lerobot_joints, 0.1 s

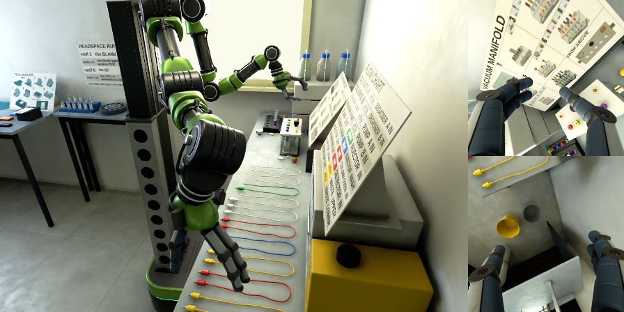R joints 65 58 40 -25 -108 -46, 341 -879 322, 17 -27 -95, 91 -33 26, 126, tips 0 -75 146, 12 74 147, -12 74 147. L joints -1 2 124 10 -110 27, 572 211 329, 79 11 -60, -52 -39 -76, 42, tips 0 30 145, 12 -29 146, -12 -29 146. Torso joints 825. Base. Camera 458 -1247 757, -13 87 -47, 99 13 -3
{"right_j1.pos": 65.2, "right_j2.pos": 57.6, "right_j3.pos": 39.7, "right_j4.pos": -25.4, "right_j5.pos": -107.8, "right_j6.pos": -45.5, "right_grip.pos": 100, "right_thumb_x.pos": 0.0, "right_thumb_y.pos": -74.8, "right_thumb_z.pos": 145.6, "right_index_x.pos": 11.5, "right_index_y.pos": 73.6, "right_index_z.pos": 146.7, "right_middle_x.pos": -11.5, "right_middle_y.pos": 73.6, "right_middle_z.pos": 146.7, "left_j1.pos": -0.7, "left_j2.pos": 2.3, "left_j3.pos": 124.3, "left_j4.pos": 10.2, "left_j5.pos": -110.1, "left_j6.pos": 26.6, "left_grip.pos": 33, "left_thumb_x.pos": 0.0, "left_thumb_y.pos": 30.0, "left_thumb_z.pos": 145.1, "left_index_x.pos": 11.5, "left_index_y.pos": -28.7, "left_index_z.pos": 146.4, "left_middle_x.pos": -11.5, "left_middle_y.pos": -29.2, "left_middle_z.pos": 146.4, "t1.pos": 825.3, "forward.pos": 0.0, "left.pos": 0.0, "turn_left.pos": 0.0}

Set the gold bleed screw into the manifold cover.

{"right_j1.pos": 65.2, "right_j2.pos": 57.6, "right_j3.pos": 39.7, "right_j4.pos": -25.5, "right_j5.pos": -107.7, "right_j6.pos": -45.5, "right_grip.pos": 100, "right_thumb_x.pos": 0.0, "right_thumb_y.pos": -74.8, "right_thumb_z.pos": 145.6, "right_index_x.pos": 11.5, "right_index_y.pos": 73.6, "right_index_z.pos": 146.8, "right_middle_x.pos": -11.5, "right_middle_y.pos": 73.6, "right_middle_z.pos": 146.8, "left_j1.pos": -3.1, "left_j2.pos": 1.0, "left_j3.pos": 124.9, "left_j4.pos": -1.2, "left_j5.pos": -110.0, "left_j6.pos": 5.9, "left_grip.pos": 33, "left_thumb_x.pos": 0.0, "left_thumb_y.pos": 30.1, "left_thumb_z.pos": 145.0, "left_index_x.pos": 11.5, "left_index_y.pos": -28.0, "left_index_z.pos": 146.3, "left_middle_x.pos": -11.5, "left_middle_y.pos": -29.4, "left_middle_z.pos": 146.4, "t1.pos": 825.3, "forward.pos": -0.1, "left.pos": 0.1, "turn_left.pos": 0.0}
